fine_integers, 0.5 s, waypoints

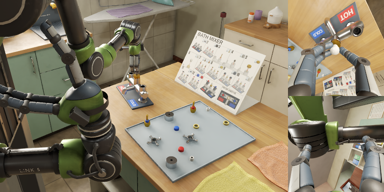R 76 -220 1464, -72 3 69, -69 2 -72, 126, tips 0 -75 146, 12 74 147, -12 74 147. L 329 640 1008, 4 -4 -100, 30 95 -3, 14, tips 0 15 145, 12 -15 146, -12 -17 146. Base. Camera 220 -660 1666, 10 84 -53, 99 -11 0
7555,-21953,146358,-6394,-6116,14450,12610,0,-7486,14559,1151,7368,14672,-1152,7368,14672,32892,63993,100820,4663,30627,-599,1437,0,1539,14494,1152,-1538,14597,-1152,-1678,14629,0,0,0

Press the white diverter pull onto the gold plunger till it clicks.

7638,-21939,146365,-6401,-6104,14405,12610,0,-7483,14560,1151,7360,14675,-1152,7360,14675,32924,63974,100842,4673,30717,-579,2087,0,1936,14536,1152,-1902,14632,-1151,-2044,14652,-15,13,-1
